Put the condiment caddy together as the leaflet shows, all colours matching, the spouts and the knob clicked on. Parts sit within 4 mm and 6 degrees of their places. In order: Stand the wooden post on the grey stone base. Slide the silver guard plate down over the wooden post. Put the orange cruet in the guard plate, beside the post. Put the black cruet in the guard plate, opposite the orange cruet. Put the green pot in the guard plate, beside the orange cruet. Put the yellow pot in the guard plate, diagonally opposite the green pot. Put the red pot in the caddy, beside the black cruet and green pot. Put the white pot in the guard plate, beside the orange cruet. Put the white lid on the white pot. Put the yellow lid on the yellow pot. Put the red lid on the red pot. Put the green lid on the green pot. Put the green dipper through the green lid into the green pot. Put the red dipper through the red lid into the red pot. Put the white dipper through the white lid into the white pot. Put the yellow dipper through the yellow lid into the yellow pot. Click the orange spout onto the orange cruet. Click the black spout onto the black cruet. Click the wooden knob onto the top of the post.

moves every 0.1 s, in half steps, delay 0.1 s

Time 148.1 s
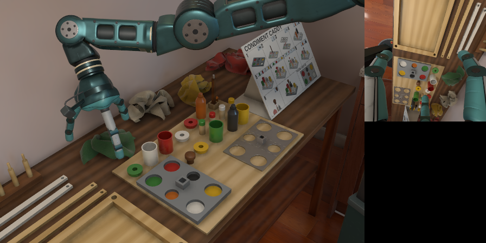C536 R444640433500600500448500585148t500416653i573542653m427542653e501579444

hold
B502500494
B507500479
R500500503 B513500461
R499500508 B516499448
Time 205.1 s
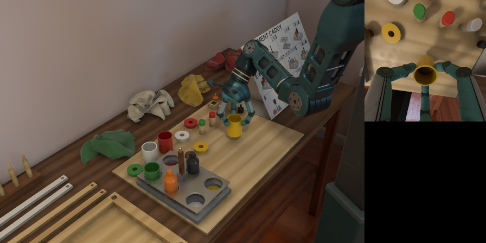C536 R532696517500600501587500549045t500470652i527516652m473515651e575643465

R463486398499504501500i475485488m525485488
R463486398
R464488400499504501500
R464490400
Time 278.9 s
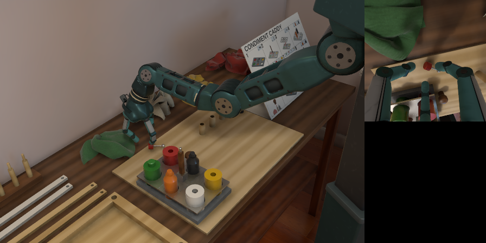C536 R456705513512599502598488513050t500467652i529517652m471517653e524650481

R501554499t500511500i491495500m510494500
R501556499t500512500i490495500m511494500
R500534500500500500500t500511500i490494500m510494500
R500516500t500505500i496498500m505497500
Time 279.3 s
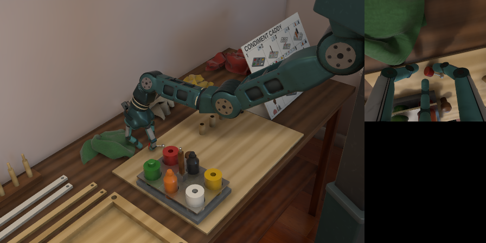C536 R457713512512599502598488513032t500477653i522513652m479512653e524650481

Ri500500501m501499500
Rt500503498i494497497m507496496
Rt500509495i487493493m514492492
Rt500513493i481489489m519489488
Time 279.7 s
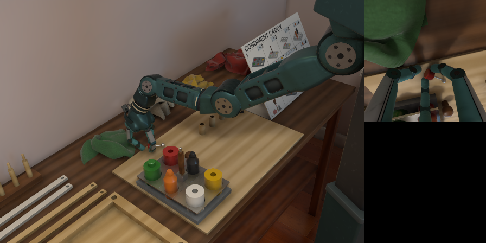C536 R457715512512599502598488513024t500482652i519511653m483510653e524650481

Rt500513493i478487487m522487486
Rt500510494i476486485m524486484
R500496500t500505497m523487485
R500480500t500503498
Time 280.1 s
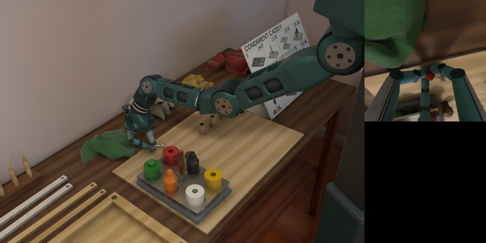C536 R457715512512599502598488513013t500495646i518510652m484509651e524650481

R501462499499500501500t500503499
R504450496495498512500
R508448494490494523500m523487486
R511450494487490529500i477487486m522488486
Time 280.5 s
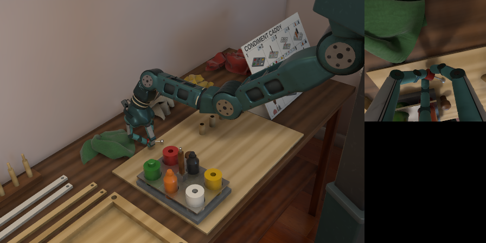C536 R456709512509600500599491513013t500495646i518510652m485509651e526652481

R512452492489490530500t500502499i478488487m521488487
R514454491489490530500t500501499i479488488m520489488
R515458489487492529500i480489488
R515460487486492530500i480489489m520489489
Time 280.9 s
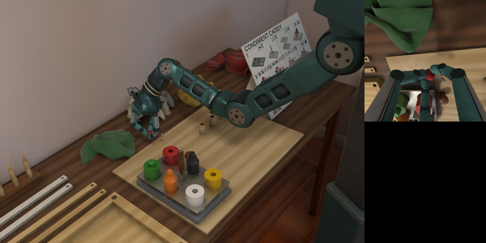C536 R458699510488599493597514520013t500495646i518510652m485509651e535660481

R516462485486490530500m520489489
R518462484486490530500i479488488m521489488
R518464484487490529500m521489488
R519470482489492530500i479489488m521489488
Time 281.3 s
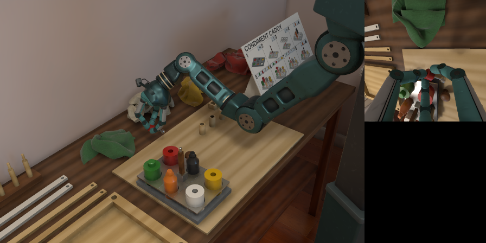C536 R461690507467593482590536524013t500495646i518510652m484509651e543666481

R520472481489492530500i479489488m520489488
R520476481486490530500i479489488m520489488
R520478481486490530500i479489488m520489488
R522482479487490529500i479489488m521489488
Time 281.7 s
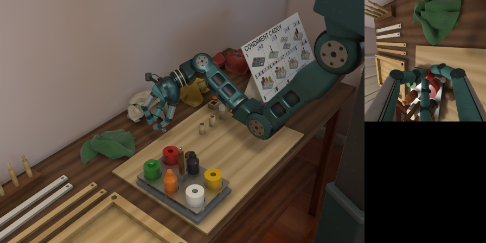C536 R465684503450582472579557525013t500495646i518510652m484509651e551670479

R523484478489490530500i479489488m521489488
R522486476489490530500i479489488m521489488
R523490478487492532500i479489489m520490488
R523496478486492530500i479489489m521490488
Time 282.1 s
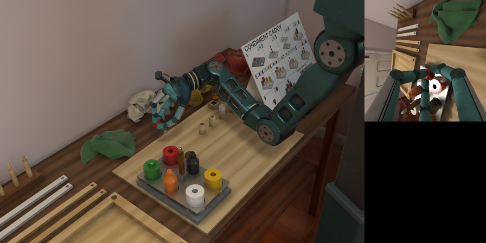C536 R469680498436567462563574525013t500495646i518510652m485509651e558674476

R523500478486490530500i479489489m521490488
R522502476489490530500i479489488m521490488
R522506476489490530500i479489488m521490488
R523510475489490530500t500501500i479489488m520490488
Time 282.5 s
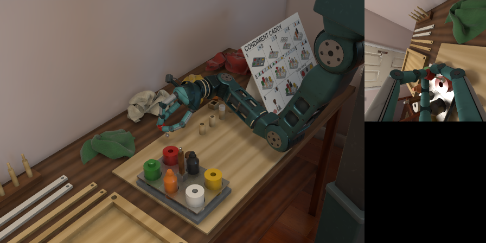C536 R473678493426548453543588521013t500494646i518510652m485509651e563677472

R522512476487492529500i479489488m520490488
R520516475490494523500i479489488m520490488
R519518477494494516500i480490488m520490488
R512512484t500500499i480490489m520491489
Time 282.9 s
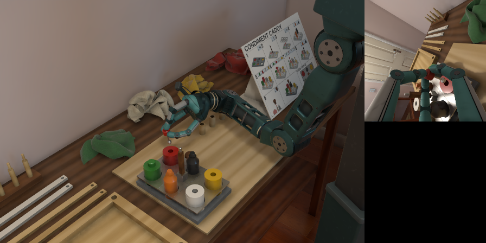C536 R478680488421528446524596515013t500494646i518510652m485509651e567679469

Ri481490490m519491490
R500500500i481491490m519491489
Rt500502500i479490489m521490488
Rt500503499i477489487m523489486
Ri477488486m523489485
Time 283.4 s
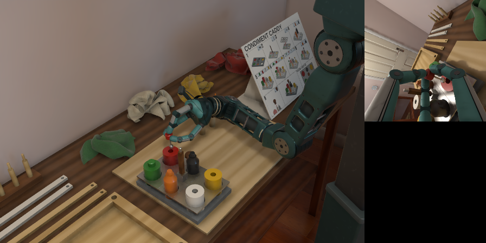C536 R479682486421525444521597514014t500494646i518510652m484509651e568679468

Ri478489487m522489486
Rt500501499i479489488m521490487
Ri479490488m521490488
Ri479490489m520490489
R500500500499500501500i479490488m521490488
R501504501497500506500i478489488m521490487
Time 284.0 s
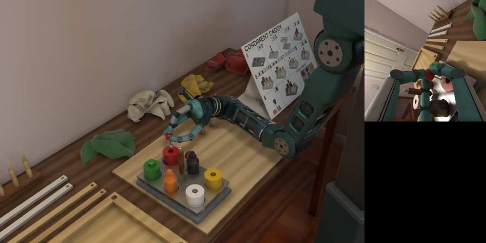C536 R479682486421525444521597515013t500494646i518510652m485509651e568679468

R501508501498500511500i478489488m522490487
R503510503498500511500i478489488m522490487
R501510501498500511500i478489488m522490487
R501510501i478489488m522490487
